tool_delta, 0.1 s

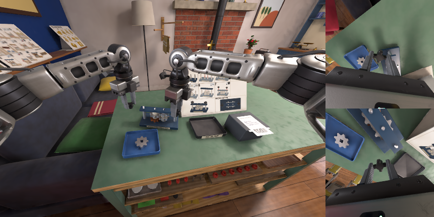R 57 282 363, 0 100 1, 58 -1 82, 35. L -151 281 418, 0 100 0, 54 0 84, 35. Base. Head -1 36. Camera 415, 0 59 81, 100 0 0

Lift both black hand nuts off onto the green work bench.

R489479532501500466489 L511480528500500463489 B500500500 E501500
